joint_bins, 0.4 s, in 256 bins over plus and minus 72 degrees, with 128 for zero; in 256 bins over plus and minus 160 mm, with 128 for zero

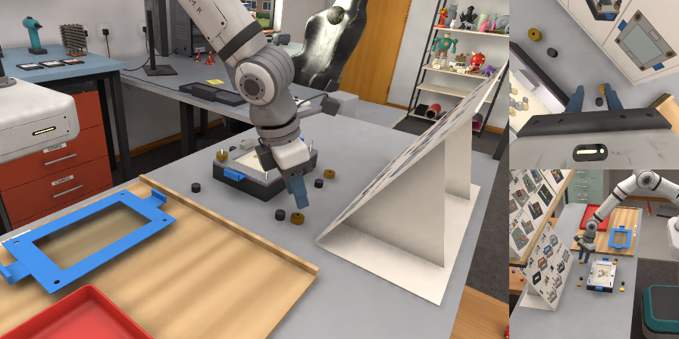R joints -19 51 87 21 26 -45, 690 256 44, 24 25 -94, 72 -69 0, 38. Torso joints 569. Base. Camera 881 -238 369, -44 77 -47, 85 52 6

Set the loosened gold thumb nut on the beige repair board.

134 126 139 197 117 53 88 128 128 128 128
